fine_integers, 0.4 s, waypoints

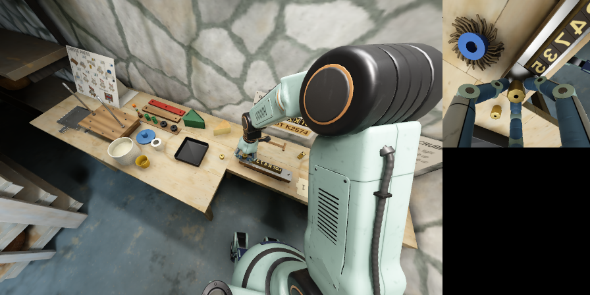R 418 163 73, 0 0 -100, -99 14 0, 26, tips 0 -20 146, 19 11 146, -19 10 147. Base. Camera 41 221 717, 53 9 -84, 16 -99 0
41846,16314,7262,20644,-23649,-3,2637,0,-1997,14649,1885,1114,14617,-1901,1045,14652,0,0,0

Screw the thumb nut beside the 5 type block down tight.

41856,16330,7260,24106,-20102,3,2285,0,-2003,14641,1448,829,14621,-1901,1145,14652,-6,-4,0
